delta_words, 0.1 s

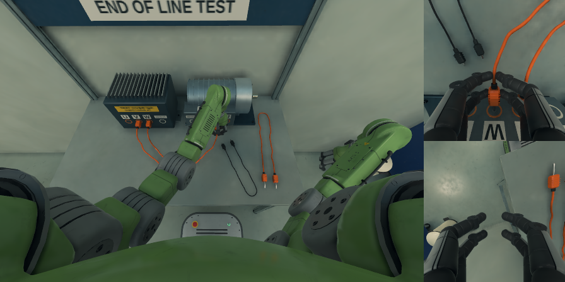R 491 646 238, 0 100 0, -95 0 30, 26, tips 18 -21 146, 18 21 146, -18 21 146, -18 -21 146. L 24 699 449, 0 100 4, -100 0 1, 2, tips 18 8 146, 18 -10 145, -18 -15 146, -18 15 146. Base. Head 0 61. Camera 772, 0 87 49, 100 0 0

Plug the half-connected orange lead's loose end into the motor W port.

R right 0t500500500i500501500m500501500r500499500 L up 1 away 14 tipaway 0 close 2t500477486i500532480m500535480r500465480 B500500500 E500500
